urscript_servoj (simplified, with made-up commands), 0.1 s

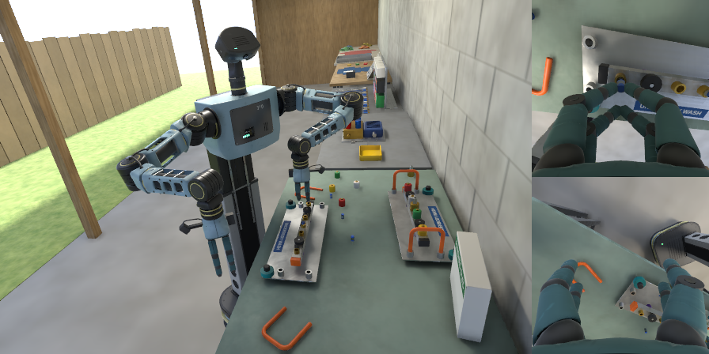R joints 52 73 -51 97 -99 94 44, 459 -417 1030, 0 1 -100, -91 42 0, 112, tips 18 -65 131, 19 65 131, -19 65 131, -19 -65 131. L joints 83 32 -107 127 -108 77 52, 301 61 948, 0 0 -100, 69 -72 0, 6, tips 19 12 130, 19 -10 130, -19 -5 130, -19 6 130. Torso joints 794. Base. Camera 1156 -749 1607, -73 54 -43, 64 76 -12
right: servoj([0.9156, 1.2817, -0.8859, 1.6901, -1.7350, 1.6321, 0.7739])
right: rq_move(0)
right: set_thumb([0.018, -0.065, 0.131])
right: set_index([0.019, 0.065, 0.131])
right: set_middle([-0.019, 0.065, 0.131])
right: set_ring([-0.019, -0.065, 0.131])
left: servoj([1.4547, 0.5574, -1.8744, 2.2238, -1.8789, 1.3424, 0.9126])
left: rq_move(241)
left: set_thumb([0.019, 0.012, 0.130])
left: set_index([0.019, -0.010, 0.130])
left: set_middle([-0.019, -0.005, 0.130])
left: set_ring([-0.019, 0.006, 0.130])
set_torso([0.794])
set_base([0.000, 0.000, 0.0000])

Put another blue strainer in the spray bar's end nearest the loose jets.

right: set_thumb([0.019, -0.064, 0.131])
right: set_index([0.019, 0.064, 0.131])
left: servoj([1.4469, 0.5583, -1.8827, 2.2201, -1.8916, 1.3360, 0.9119])
left: rq_move(254)
left: set_thumb([0.019, -0.001, 0.124])
left: set_index([0.019, 0.010, 0.120])
left: set_middle([-0.019, 0.016, 0.118])
left: set_ring([-0.019, -0.014, 0.119])
